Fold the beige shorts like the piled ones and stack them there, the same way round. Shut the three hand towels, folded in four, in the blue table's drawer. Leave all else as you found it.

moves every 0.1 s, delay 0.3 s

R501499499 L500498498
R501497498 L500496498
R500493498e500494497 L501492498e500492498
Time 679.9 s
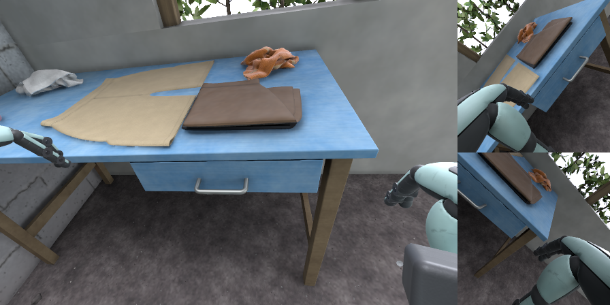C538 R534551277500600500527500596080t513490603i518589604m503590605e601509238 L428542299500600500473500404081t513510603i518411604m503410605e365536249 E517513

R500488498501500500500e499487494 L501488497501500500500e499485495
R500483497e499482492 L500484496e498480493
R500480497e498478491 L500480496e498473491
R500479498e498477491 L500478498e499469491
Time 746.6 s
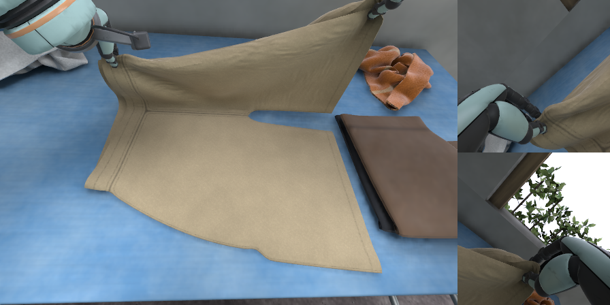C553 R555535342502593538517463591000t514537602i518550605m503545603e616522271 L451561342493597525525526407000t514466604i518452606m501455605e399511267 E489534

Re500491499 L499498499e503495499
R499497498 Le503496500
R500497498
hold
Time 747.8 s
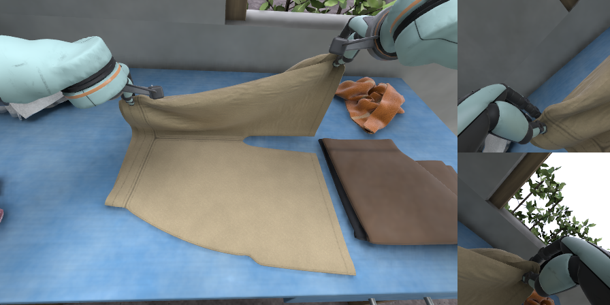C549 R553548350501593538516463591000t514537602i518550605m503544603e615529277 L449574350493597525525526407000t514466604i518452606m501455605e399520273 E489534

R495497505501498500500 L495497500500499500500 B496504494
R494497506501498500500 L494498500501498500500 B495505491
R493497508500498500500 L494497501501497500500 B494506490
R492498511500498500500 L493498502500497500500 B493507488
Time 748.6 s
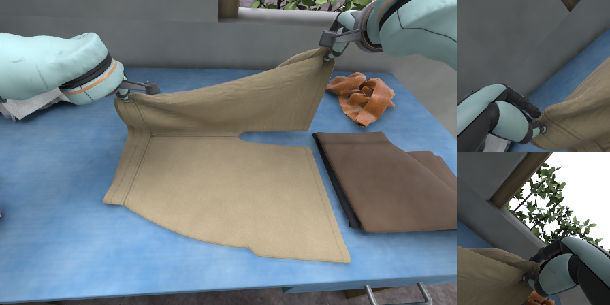C549 R549548357500593537512463592000t514537602i518550605m503544603e611531282 L446574351492597525530526408000t514466604i518452606m501455605e398520273 E489534

R488497515501496500500e487504513 L490498503501496500500 B490511482
R487498516501496500500e486503513 L488498503501496500500 B490512482
R487498516501496500500 L488498502500496500500 B490512482
R486498516501496500500 L487499502500496500500 B490512481
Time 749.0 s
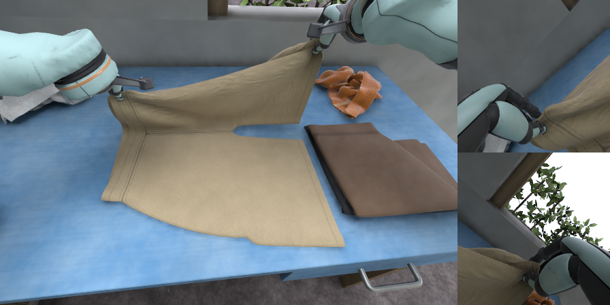C549 R545548364498593537507463593000t514537602i518550605m503544603e606533287 L441574353491597524534526410000t514466604i518452606m501455605e398520272 E489534

R486498516501496500500 L488498503500496500500 B489512481
R486498515501496501500 L489498502500496500500 B489512481
R486497513501496501500 L489498501500496500500 B490512482
R487497513500497500500 L489498502500496500500 B491512483
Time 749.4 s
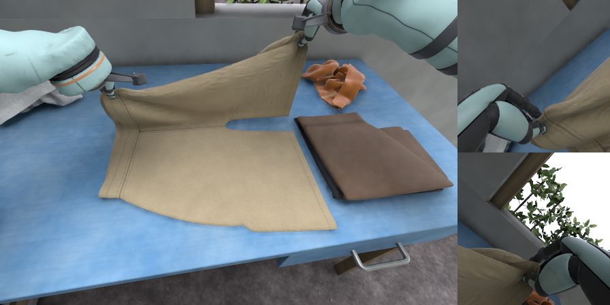C549 R539548372496593537501463593000t514537602i518550605m503544603e601535292 L436574355489597524540526412000t514466604i518452606m501455605e398521272 E489534

R487498514500497500500 L489498502500497500500 B491511483
R487498513501497500500 L489498501501497501500 B491510484
R489498510501497500500 L491498500501497501500 B492509486
R490498508501497500500 L492498500500497500500 B493508487
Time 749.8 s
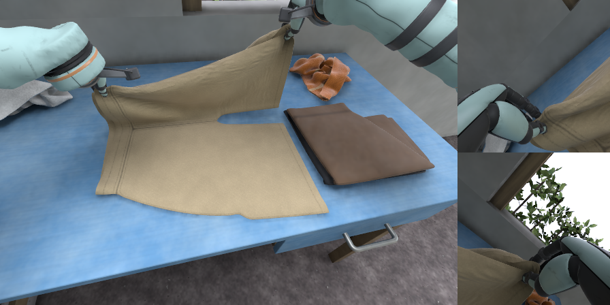C549 R533548379493593536496463593000t514537602i518550605m503544603e594537297 L432574357488597523545526414000t514466604i518452606m501455605e397521272 E489534

R491498508 L493498501 B493507488
R492498507500498500500 L494498500500498500500 B494506490
R493498505 L495498499 B496506492
R495498504501499500500 L496498500500499500500 B497504494
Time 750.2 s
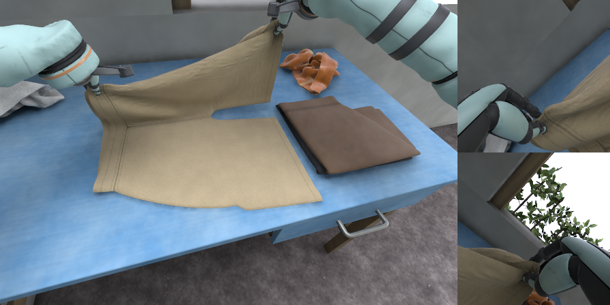C549 R528548384492593537492463592000t514537602i518550605m503544603e589538300 L428574358487597523548526416000t514466604i518452606m501455605e397521271 E489534

R496498502501499500500 L497499500500499500500 B497503495
L500498499
hold
R500498499
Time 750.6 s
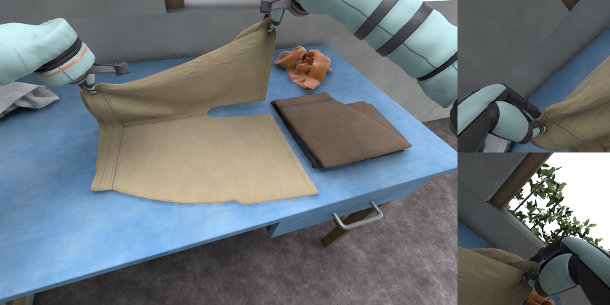C549 R525548387491593537490463592000t514537602i518550605m503544603e586538302 L426574358487597522550526417000t514466604i518452606m501455605e397521271 E489534

hold
hold
hold
hold
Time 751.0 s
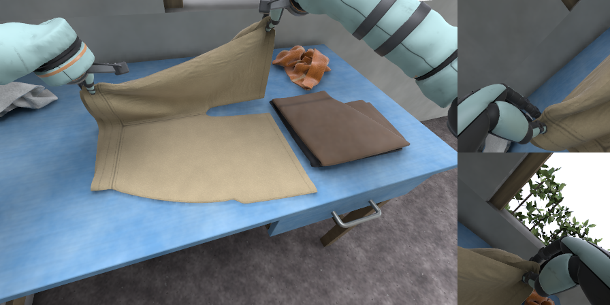C549 R525548387491593537490463592000t514537602i518550605m503544603e586538303 L425574358487597522550526417000t514466604i518452606m501455605e396521271 E489534

hold
hold
hold
hold
hold
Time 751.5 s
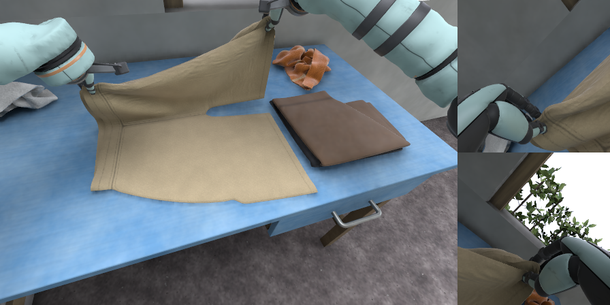C549 R525548387491593537490462592000t514537602i518550605m503544603e586538302 L426574358487597522550526417000t514466604i518452606m501455605e396521271 E489534

hold
R502498492501500500500 L501498495
R505499484503499500500 L503499491501499501500
R507500476504498499500 L504499487
R510502471504498499500 L505499483501499501500
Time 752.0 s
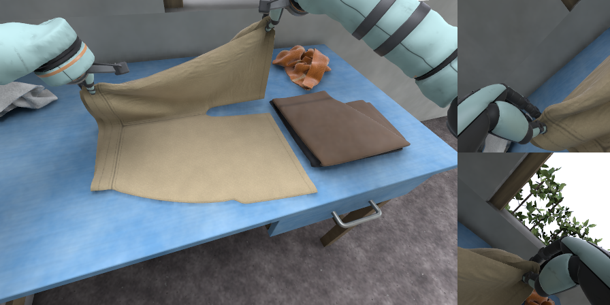C549 R525548386491592537490462592000t514537602i518550605m503544603e587538302 L426574357487597522550526417000t514466604i518452606m501455605e396521271 E489534

R510503470505498499500 L505500482502499501500
R509505470505498499500 L505500484502498501500
R509507471504499499500 L505501485501498501500
R509508472504499499500 L505501485501499501500
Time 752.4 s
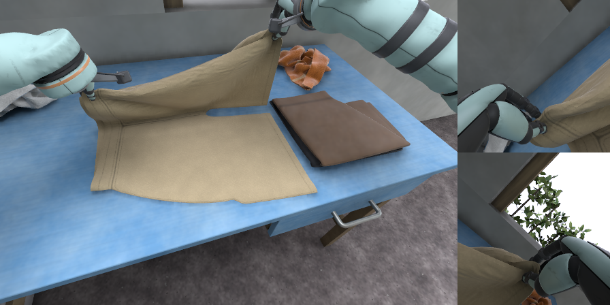C549 R529550375491589544487455589000t514537602i518550605m503544603e597539296 L428574351485596525551529419000t514466604i518451606m501455605e395519269 E489534

R508509473505499500500 L504502485501499501500e501496500
R508510473505499500500 L504503485501498501500e506492501
R508513473504499500500 L504505486e507490501
R507516474504500501500 L504507486500498501500e509491503
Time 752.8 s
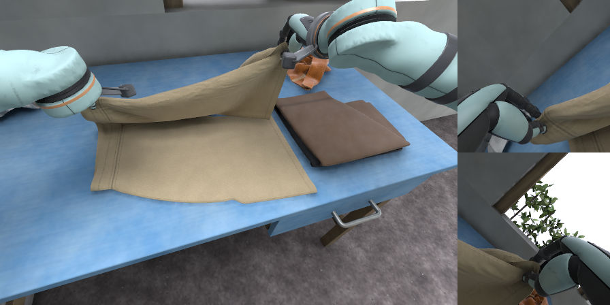C549 R532554363491586550485449585000t515538602i518550605m503544603e607541289 L430576345483595526552531420000t514466604i518451606m501455605e395517268 E489534

R507518476504500501500 L504509486500497501500e509493504
R507519476504500501500 L503509487501498500500e510493504
R506520477504500501500 L503510488501498500500
R505521479504500501500 L503510489501498501500
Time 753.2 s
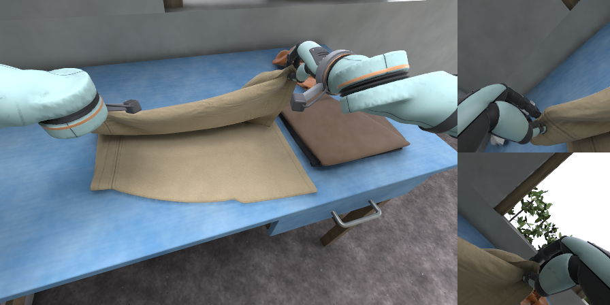C549 R535561352490582556485443581000t515538602i518550605m503544603e614542282 L431580339481594527554533422000t514466604i518451606m501455605e398513269 E489534

R505522482504500500500 L502509490501498501500
R505523483504500500500 L502509491
R504524484505500501500e504513494 L502510491500498501500
R504525485505500501500 L502510491501498501500e508503507
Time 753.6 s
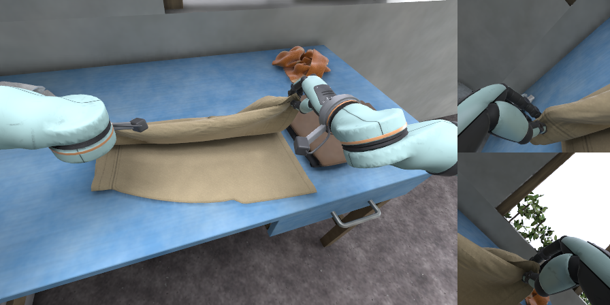C549 R538571344489578562486437577000t515538602i518550605m503544603e618546276 L433585335480594528555535424000t514466604i518451606m501455605e400512270 E489534

R503526486504500501500 L501510492501498501500i498531482e512498507
R503526488504500501500 L501509494501499501500t506461474e513498507
R502520491504500500500 L501506495501499501500m504514492e510500506
R501513494 L500505496e505501504
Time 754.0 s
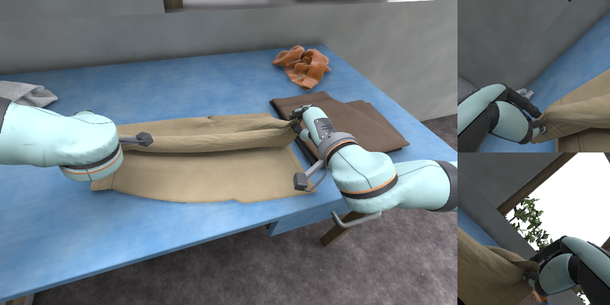C549 R540582337488573567487432572000t515538602i518550605m503544603e620552273 L433589332478593529557536426000t514466604i518451606m501455605e404512273 E489534

R500506497501500500500 Le504502503
hold
R500498499
hold
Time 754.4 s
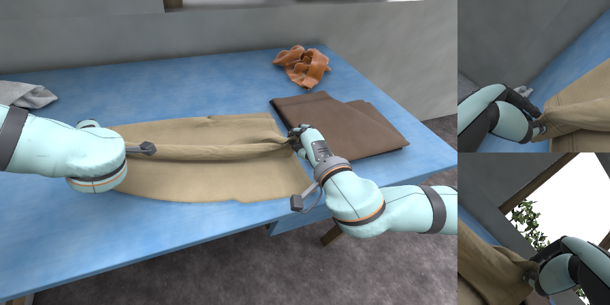C549 R540589335487571570488429569000t515538602i518550605m503544603e620557272 L434592331477593529557537427000t514466604i518451606m502454605e407512274 E489534

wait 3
Rt504530481i498474487m502491496 Lt505464477i498529484m503513492
R499499498t501517492i498482493m501496498 Lt502477489i499519491m502507495
Rt499500501i499493499m501501501 L500499499t500496499i500506498m502501499
R500499499t498494502i500497499m499503501 Lt499503500i501502499m502498500
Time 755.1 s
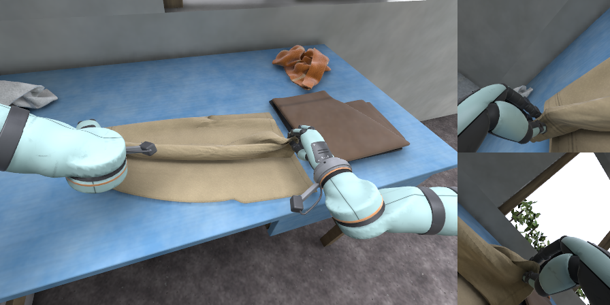C549 R541589335487571570488429569000t515538602i518550605m503544603e620557272 L434592331477593529557537427000t514466604i518451606m502454605e407512274 E489534

Rt498493502m500503502 L499499498t500503500m502499500
Rt498495501i501496499m500503501
Rt498495500i500499499m500504501 Lt499501500i500499499m502499499
R499499499m500502500 L500499499m501498499
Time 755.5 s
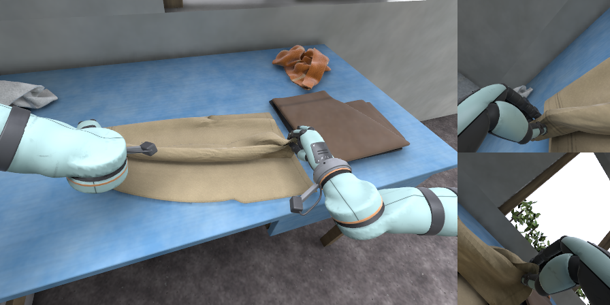C549 R541590335487571570487429569002t514533604i518549606m504546604e620557272 L434592331477593529557537427005t513469605i518452606m502452606e407512274 E489534

R499500499t499496500i500502500m500502500 L500500499t499502500i500497500m501497500
R500500499i500503501 L500500498m500497500
R500500499t500498500i500504501m500503500 L500500498t500503499i500497500m499498500
R500501499t501500500 L500500498t500502500e503501502
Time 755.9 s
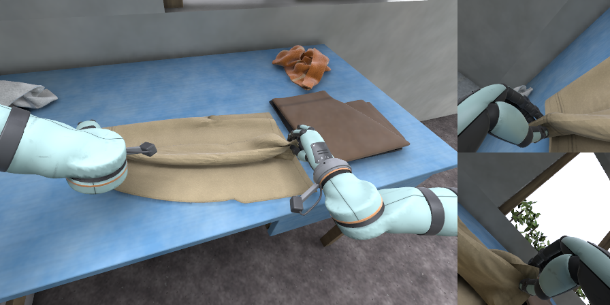C549 R540590335487570570487429569009t512527605i518548605m503550605e620558272 L434592330477593529557537427008t512471605i518451605m504450605e407512274 E489534

R499501499t501499500i500504500m500504500 L500501497t501503500i500496500m499498500e503501502
R499500499499500500500 Lt501501500e501500501
R500501498497500499500t500497500i500504500m500504500 L500500497499500499500t501503500i500495500m500496500
R500501497495500499500t500497500i500503500 L500500496498500498500
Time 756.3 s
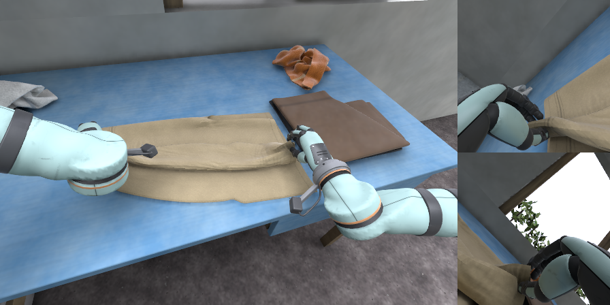C549 R541591335487571570487429569014t512525605i518552606m503552605e620558272 L434593330477593529557537427014t512474604i518449605m504448605e408512275 E489534

R500501496493500499500t500496500i500504500m500504500 L500502495497500497500t500505500i500495500m500495500
R500501496492500498500t500496500i500504500m500503500 L500501495497500497500
R501501495492500498500t500496500i500504500m500504500 L500501494497500497500t500505500i500496500m500495500
R502501493493500499500t500496500i500504500m500504500 L501501493497500497500t500504500i500497500m500496500
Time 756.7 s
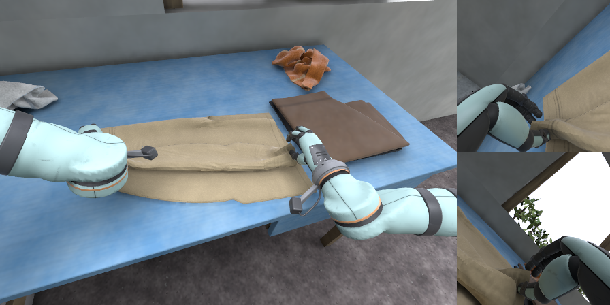C549 R541592335488574567487432572020t512523605i518555605m503556605e620558272 L434594329478594528558535426020t513477604i518444605m503445605e407512275 E489534

R502501492493500499500i500503500 L502500493497500497500t500505500i500496500m500495500
R501500492492500498500t501496500i500504500m500504500 L501500493497500497500
R500500491491500498500e501506497 L501499492497500498500t500504500i500496500m500496500
R499500489491499498500t500496500i500504500m500504500e502545484 L502499491496500498500
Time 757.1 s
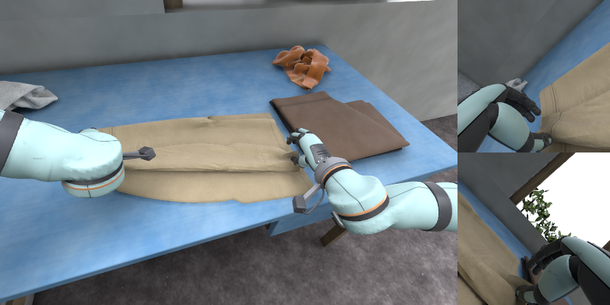C549 R541594332489582556486443581029t512519605i518560605m503561605e621553272 L435595326483596523559528425030t513482604i518439605m503439605e404513273 E489534

R499499489492499498500e493592469 L502499490496500497500t500503500i500497500m500497500
R506500493495501499500t500496500i500503500m500503500e481598464 L503499489497500497500
R508500497e484556476 L502498490498500498500t500502500
Re492518493 L501499495
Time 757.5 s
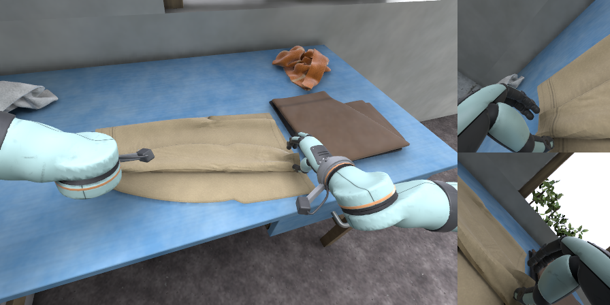C549 R541595328491589544483455587037t513515605i518564606m503565605e620572265 L436596323486598517560522423038t512486604i518435605m503435605e402512272 E489534

hold
hold
hold
hold
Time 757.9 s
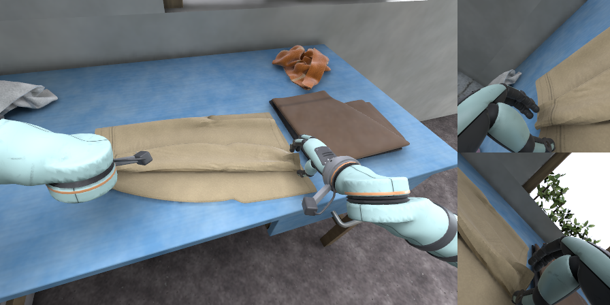C549 R543595327492590542484457589042t513512605i518567605m503567605e616586258 L437596320489598515561519423042t512488604i518434605m503433605e402512271 E489534

R500498499499501500500t500501500 L499495499498501498500i500499500m500499500
R499498499498501499500i500499500m500499500 L498492501495503497500t500502500i500497500m500498500
R499498500497501499500 L496490502493505496500
R499498501496501500500t500501500 L496489502492506495500t500503500m500498500
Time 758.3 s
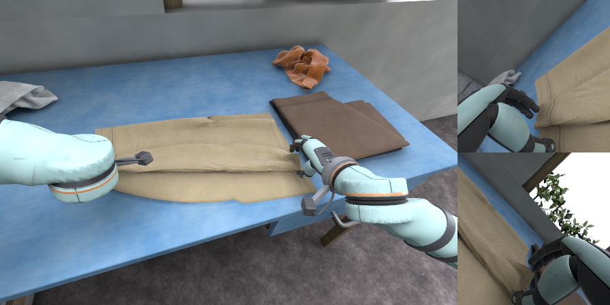C549 R543595327492591541484458589042t513512605i518567605m503567605e616586259 L437595320490599513560517422042t512488604i518434605m503433605e401512271 E489534

R499497501496502499500i500499500m500499500 L497489503491506494500i500498500m500498500
R499497501496502499500 L497490503491506494500t500502500m500498500
R499498502496501499500t500505499i500496499m500498499 L497492503491506494500t501502500i500498500m500497500
R500498502496501499500t500501500i500499500m500499500 L497494502490506494500t501502500i499498500
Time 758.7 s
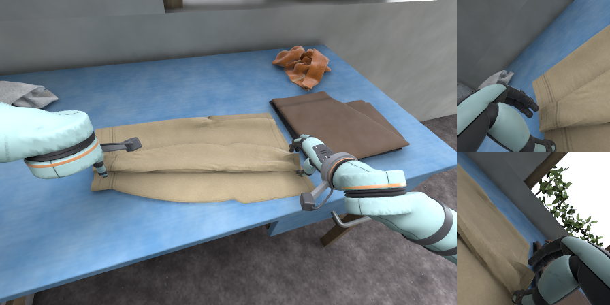C549 R543595327494593536486463592040t513513605i518566606m503566605e614586262 L436592321497600501554503416047t512490604i518431605m503431605e395511265 E489534

R500498501496502499500t500505499i500497499m500498499 L498495502490507494500t500503500i499497500m500497500
R499498501496502499500t500499500i500501500m500501500 L498496502491507494500
R499498501496502500500t499500500i499500500m500499500 L498497501491506495500t500503500i500497500m500497500
R500498501496502500500t500499500i500500501 L498498500491506495500
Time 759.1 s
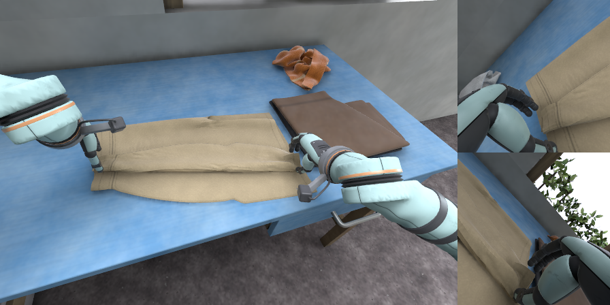C549 R543595328496595530487469594036t513515604i518564605m503564605e613585266 L435589322505599486545485412052t513493604i518429605m503428605e391512262 E489534

R500498501496502499500t500505500i500497500 L499499500493505496500t500503500i500497500m500498500
R499498501496502499500t500501500i500498500m500498500 L500499500496503497500m500498500
R499499501495502500500t500506500i500496500 L500502499498501498500t500503500i500498500
R500499501495502500500t501511498i500493499m500495499 L499505499i500498500m500498500
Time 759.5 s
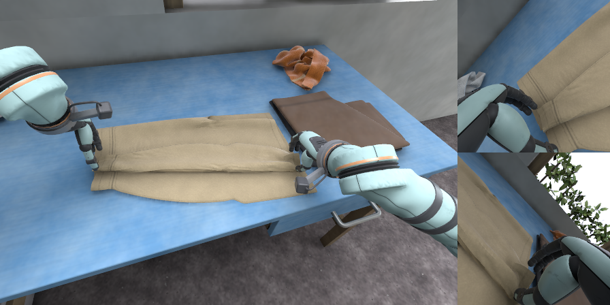C549 R543595329498597524490476596035t513516604i518563605m503564605e611584269 L435589323510596473536471411057t513495604i517426605m503425605e390513262 E489534

R500499501496503499500t500499500i500500501m500499500 L499507499t500502500m500498500
R500499501496503499500t500497500i500501500m500499500 L500509499t500502500i500498500m500497500
R499500501496503500500 L500511499t500502500
R499500501496503500500 L500512499t500502500i500498500
